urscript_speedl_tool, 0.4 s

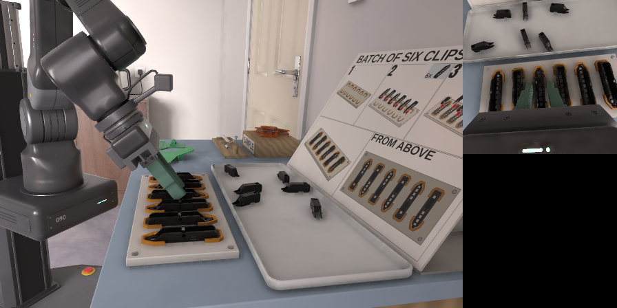R -82 185 500, 59 80 12, 19 0 -98, 28. Camera 214, 1 24 97, 100 -4 0

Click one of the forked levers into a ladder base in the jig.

speedl(in_tool([0.003, -0.001, -0.004, 0.00, 0.00, 0.00]), a=5)
rq_move(179)
